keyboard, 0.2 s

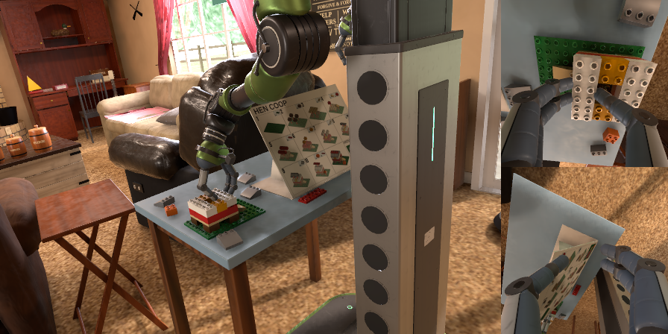R 357 120 1366, 0 100 0, 94 0 -33, 42, tips 0 -30 145, 12 30 146, -12 29 147. L -131 385 916, 3 100 4, -78 5 -62, 25, tips 0 21 144, 12 -21 146, -12 -21 146. Base. Camera 462, -4 33 94, 99 13 0

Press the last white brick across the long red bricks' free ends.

L> a1 s1 x15
